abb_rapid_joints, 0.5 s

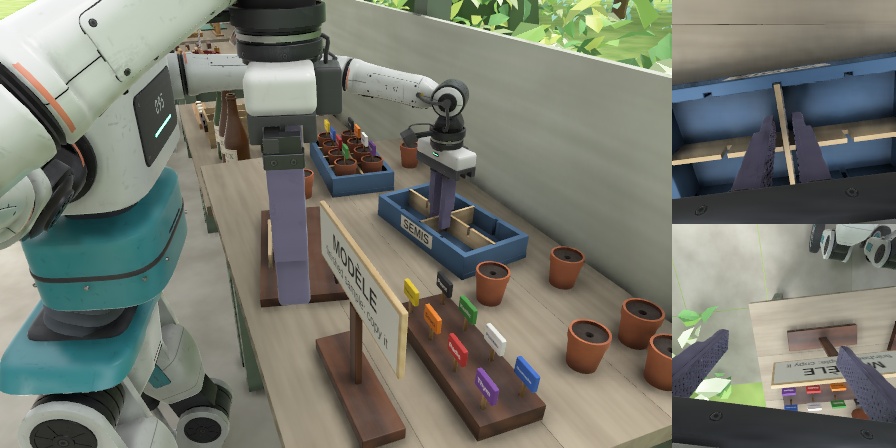R joints 142 69 -105 108 -61 115 -136, 340 -350 324, 0 0 -100, 0 100 0, 128. L joints 90 13 -104 39 -79 82 -131, 633 180 43, 0 0 -100, -39 92 0, 20. Torso joints 372. Base. Camera 353 -748 563, 6 87 -49, 100 -8 -2
T_ROB_R: MoveAbsJ [141.9,68.6,-105.4,108.4,-60.7,115.1,-136.1], vmax, fine, tool0;
T_ROB_R: g_MoveTo 128.0;
T_ROB_L: MoveAbsJ [90.1,12.8,-103.6,39.2,-79.4,81.6,-131.3], vmax, fine, tool0;
T_ROB_L: g_MoveTo 20.2;
Set_torso [372.0];
Set_base [0.0,0.0,0.0];

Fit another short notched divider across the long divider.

T_ROB_R: MoveAbsJ [142.0,68.6,-105.3,108.4,-60.6,115.2,-136.0], vmax, fine, tool0;
T_ROB_L: MoveAbsJ [95.0,15.3,-106.1,45.5,-76.3,82.9,-126.2], vmax, fine, tool0;
T_ROB_L: g_MoveTo 28.2;
Set_base [0.0,0.1,0.0];
